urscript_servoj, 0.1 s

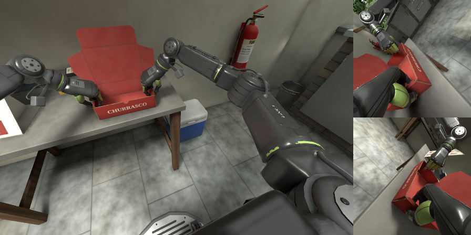R joints 85 28 -72 61 103 -72 -66, 622 -120 52, 25 -2 -97, 0 100 -2, 2, tips 17 36 123, 16 61 124, 7 46 62, -10 43 56, -22 42 50. L joints 97 30 -95 62 122 -62 -70, 621 123 55, 26 2 -97, 0 100 2, 0, tips 15 -39 122, 16 -59 125, 7 -45 63, -10 -43 56, -22 -42 50. Torso joints 235. Base. Camera 98 -30 425, 64 -26 -72, -38 -93 0
servoj([1.4847, 0.4917, -1.2571, 1.0660, 1.8033, -1.2566, -1.1440]) # right
rq_move(250) # right
set_thumb([0.017, 0.036, 0.123]) # right
set_index([0.016, 0.061, 0.124]) # right
set_middle([0.007, 0.046, 0.062]) # right
set_ring([-0.010, 0.043, 0.056]) # right
set_little([-0.022, 0.042, 0.050]) # right
servoj([1.6861, 0.5228, -1.6605, 1.0795, 2.1333, -1.0842, -1.2249]) # left
rq_move(255) # left
set_thumb([0.015, -0.039, 0.122]) # left
set_index([0.016, -0.059, 0.125]) # left
set_middle([0.007, -0.045, 0.063]) # left
set_ring([-0.010, -0.043, 0.056]) # left
set_little([-0.022, -0.042, 0.050]) # left
set_torso([0.235])
set_base([0.000, 0.000, 0.0000])

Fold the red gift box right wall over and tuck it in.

servoj([1.4653, 0.4807, -1.2480, 1.0326, 1.8108, -1.2402, -1.1720]) # right
rq_move(255) # right
set_thumb([0.018, 0.043, 0.122]) # right
set_index([0.016, 0.055, 0.123]) # right
set_middle([0.007, 0.045, 0.062]) # right
set_little([-0.021, 0.042, 0.051]) # right
servoj([1.6565, 0.5141, -1.6389, 1.0414, 2.1414, -1.0787, -1.2624]) # left
set_thumb([0.016, -0.045, 0.120]) # left
set_index([0.016, -0.054, 0.123]) # left
